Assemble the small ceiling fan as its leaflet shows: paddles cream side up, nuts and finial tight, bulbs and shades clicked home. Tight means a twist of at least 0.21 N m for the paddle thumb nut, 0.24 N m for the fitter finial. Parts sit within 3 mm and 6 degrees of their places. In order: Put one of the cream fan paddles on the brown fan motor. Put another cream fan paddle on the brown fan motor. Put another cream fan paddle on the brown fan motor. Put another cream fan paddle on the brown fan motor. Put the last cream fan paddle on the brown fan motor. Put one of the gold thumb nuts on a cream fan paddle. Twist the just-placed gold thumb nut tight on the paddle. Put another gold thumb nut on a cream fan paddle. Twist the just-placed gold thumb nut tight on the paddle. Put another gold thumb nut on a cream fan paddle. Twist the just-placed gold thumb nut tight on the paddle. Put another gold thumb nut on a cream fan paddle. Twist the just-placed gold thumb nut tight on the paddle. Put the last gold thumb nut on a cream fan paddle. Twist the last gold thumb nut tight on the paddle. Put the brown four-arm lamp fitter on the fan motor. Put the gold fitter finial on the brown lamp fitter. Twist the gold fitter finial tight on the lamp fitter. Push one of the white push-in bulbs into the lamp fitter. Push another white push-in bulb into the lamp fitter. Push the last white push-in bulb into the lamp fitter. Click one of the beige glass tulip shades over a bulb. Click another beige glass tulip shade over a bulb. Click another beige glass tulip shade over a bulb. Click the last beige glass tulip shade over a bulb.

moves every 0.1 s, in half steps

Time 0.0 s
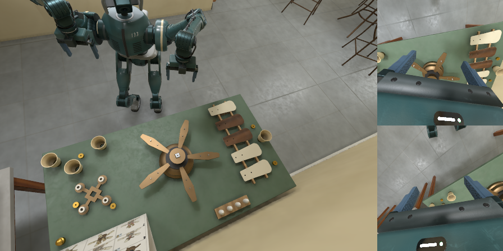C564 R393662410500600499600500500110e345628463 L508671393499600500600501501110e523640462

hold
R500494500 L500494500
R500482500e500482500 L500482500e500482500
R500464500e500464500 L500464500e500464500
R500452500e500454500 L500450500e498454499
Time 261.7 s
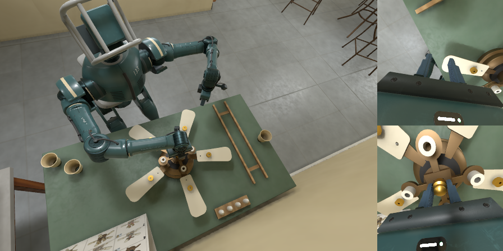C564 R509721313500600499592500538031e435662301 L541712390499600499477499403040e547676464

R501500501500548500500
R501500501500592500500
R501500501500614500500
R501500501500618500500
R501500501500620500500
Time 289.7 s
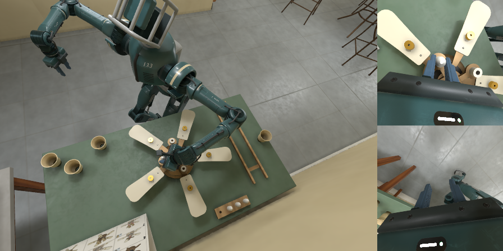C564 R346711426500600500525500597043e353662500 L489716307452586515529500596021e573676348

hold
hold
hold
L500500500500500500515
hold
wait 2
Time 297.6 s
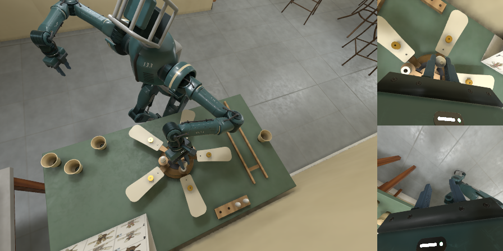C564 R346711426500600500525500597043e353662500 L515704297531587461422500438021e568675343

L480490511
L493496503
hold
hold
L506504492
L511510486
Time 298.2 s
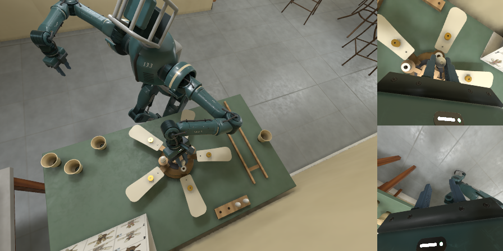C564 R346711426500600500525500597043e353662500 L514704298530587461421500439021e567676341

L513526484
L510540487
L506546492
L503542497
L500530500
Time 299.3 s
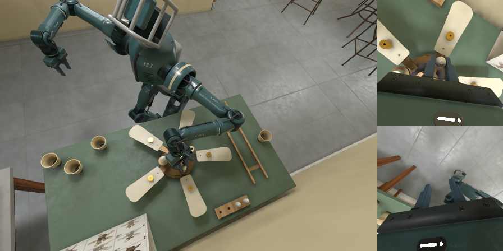C564 R346711426500600500525500597043e353662500 L516716295530587461421500438021e570675344

L500514500
L500518500
L500522500500502500500
L500524500
hold
L500524500
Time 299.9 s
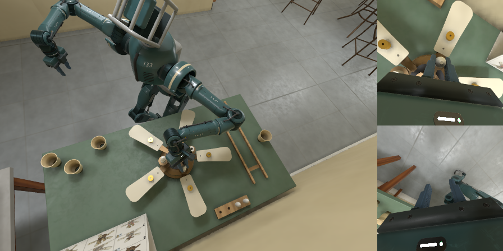C564 R346711426500600500525500597043e353662500 L516717295530586460421499439021e570675344

hold
L500518500
L500510500
L500504500
L500498500503500500500
hold
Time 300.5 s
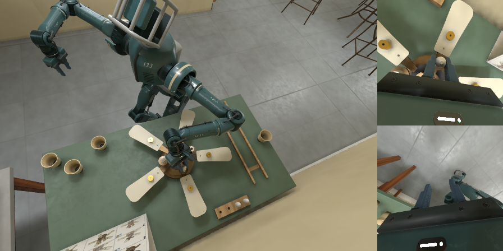C564 R346711426500600500525500597043e353663500 L516717295530587461421500439021e570675344

hold
hold
L500498500500500500515
hold
hold
hold
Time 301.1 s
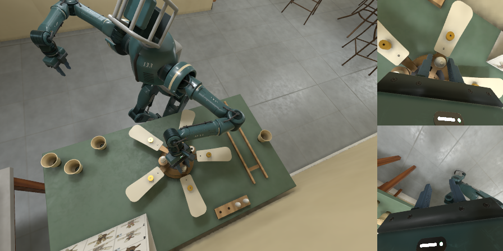C564 R346711426500600500525500597043e353662500 L516717295530587461421500439036e570675344

hold
hold
L500494500
L500486500
L500472500
L500462500
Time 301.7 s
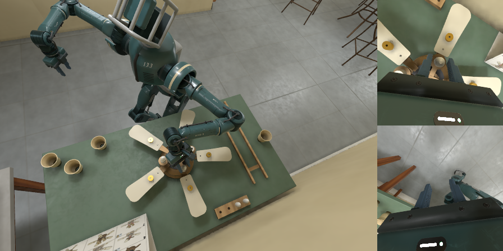C564 R346711426500600500525500597043e353662500 L516712295530587461421500439036e570675344

L506456495
L516458487
L531468472
L547482459501498502500
L568502450501494502500
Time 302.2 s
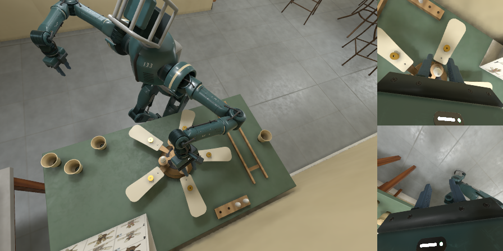C564 R346711426500600500525500597043e353662500 L524704288530587462422500438036e571674345

L582522446500492500500
L598538446500488500500
L608550449500486500500
L613556449499482498500
L615560451499482498500e509498514
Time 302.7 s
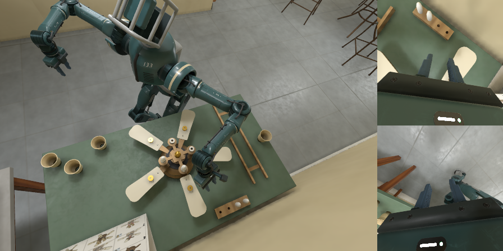C564 R346711426500600500525500597043e354662500 L551716274535587466430500428036e576669353

L615560451500482500500
L616560449500482500500
L615562451499482498500
L613562452497480500500
L601556456497482500500
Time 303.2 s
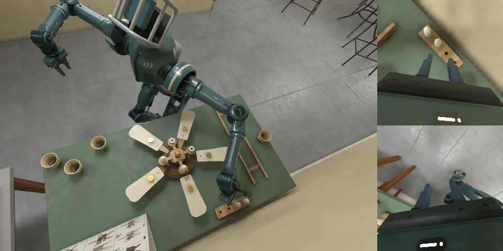C564 R346711426500600500525500597043e353663500 L581732260540587473444500417036e574672350

L586546463499486498500
L561532474499490498500
L539522484499494498500
L516512492
hold
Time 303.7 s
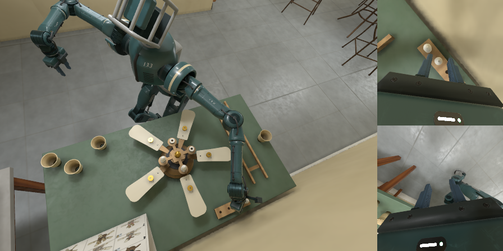C564 R346711426500600500525500597043e354663500 L592738255542587475449500414036e569677344

hold
L500500500
L500502500
L500508500
L500516500
L500530500
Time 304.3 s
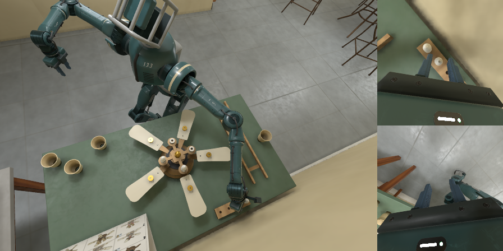C564 R346711426500600500525500597043e353663500 L593740255543587474449500414036e569677343

L499542498
L500548500
L502544499
L500534500
L500522500
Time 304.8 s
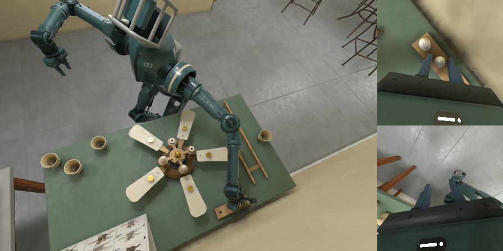C564 R346711426500600500525500597043e353663500 L592751255542587475449500414036e567680341

L501510502
L500504500
hold
L499500498500500500463
hold
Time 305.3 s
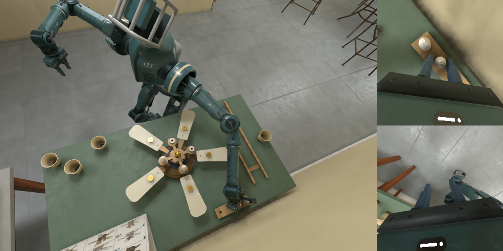C564 R346711426500600500525500597043e353663500 L592752255542587475449500414027e567680341

L500500500
hold
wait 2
L500496500
L500490500
L500480500
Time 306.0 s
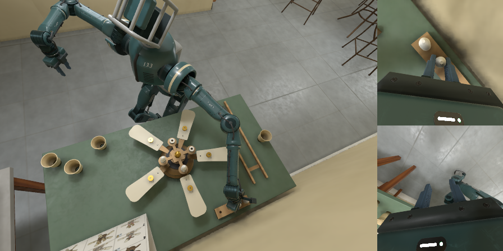C564 R346711426500600500525500597043e353663500 L592751255542587475449500414022e567680341

L498472501500498500500
L489464512500492503500
L474460521499482508500
L449456539497466515500
L427458556496450521500
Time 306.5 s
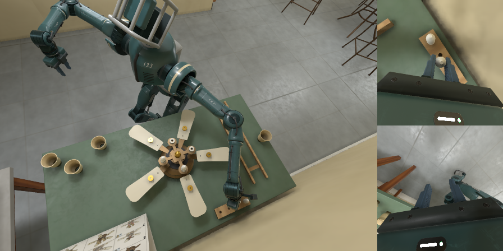C564 R346711426500600500525500597043e353663500 L587742260540589479461496408022e570676345

L408456574497436525500
L398454583500426528500
L392452586503420526500
L389448585503418523500e509500511
L390446587507418518500
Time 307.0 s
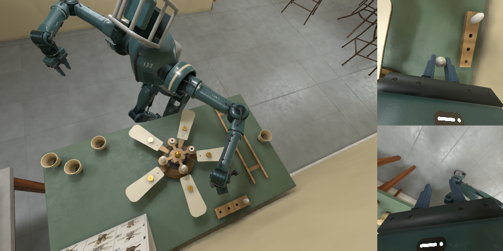C564 R346711426500600500525500597043e353662500 L561729281526596500526493404022e575671351

L392446586510418515500
L393446584514418511500
L390444584516418507500
L389446585518418503500
L387450587521418501500
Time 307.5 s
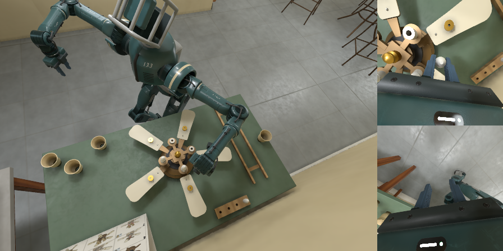C564 R346711426500600500525500597043e353662500 L533714303509597524585505447022e574672349

L387456586524420498500
L387462586526422494500
L395470580526430491500
L407476570525440493500
L432484550519456495500
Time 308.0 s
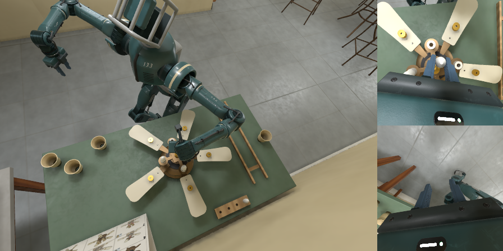C564 R346711426500600500525500597043e353662500 L506705325493589545599503510022e570675344

L456490531513472497500
L479496515509486498500
L491498505
hold
hold
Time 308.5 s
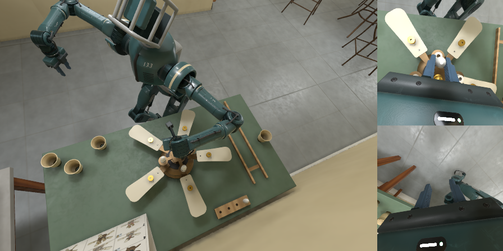C564 R346711426500600500525500597043e353662500 L501703329488586549597500523022e568675342

L498504510
L495510519
L495524522
L494538518
L498544510
